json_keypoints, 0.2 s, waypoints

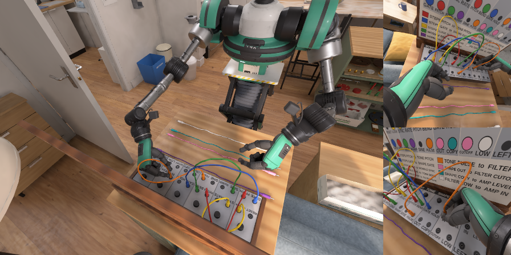R 677 -105 96, -12 64 -76, 98 18 0, 3, tips 14 33 125, 16 57 126, 7 45 63, -10 42 56, -22 42 51. L 550 112 161, -3 -82 -56, -92 -20 33, 7, tips 15 -31 124, 16 -63 125, 7 -43 74, -10 -40 66, -22 -39 59. Base. Camera 877 145 635, -57 -37 -73, -46 88 -8
{"right": {"points": [690.5, -181.5, 187.1, 665.4, -106.7, 95.9, 687.9, -102.7, 95.9], "thumb": [14.0, 33.3, 124.5], "index": [16.5, 57.0, 125.7], "middle": [6.8, 45.3, 62.7], "ring": [-9.7, 42.5, 56.0], "little": [-22.0, 41.8, 50.9]}, "left": {"points": [552.9, 211.2, 228.7, 537.3, 109.6, 165.3, 562.2, 114.9, 156.4], "thumb": [15.3, -31.0, 124.1], "index": [15.7, -62.7, 124.9], "middle": [6.6, -43.2, 73.6], "ring": [-9.8, -39.9, 65.8], "little": [-21.6, -39.2, 59.2]}, "base": [0.0, 0.0, 0.000]}

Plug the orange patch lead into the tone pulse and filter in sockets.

{"right": {"points": [690.5, -181.5, 187.8, 664.3, -107.0, 96.6, 688.9, -102.5, 96.6], "thumb": [14.4, 32.6, 124.5], "index": [16.5, 61.0, 125.7], "middle": [6.8, 43.2, 69.9], "ring": [-9.7, 41.5, 60.0], "little": [-21.1, 38.6, 55.1]}, "left": {"points": [553.2, 210.1, 228.1, 537.3, 108.8, 164.3, 562.1, 114.0, 155.6], "thumb": [15.1, -30.9, 124.1], "index": [15.8, -61.7, 124.9], "middle": [6.6, -42.9, 73.1], "ring": [-9.8, -40.1, 65.1], "little": [-21.3, -39.2, 59.0]}, "base": [0.0, -0.1, 0.000]}
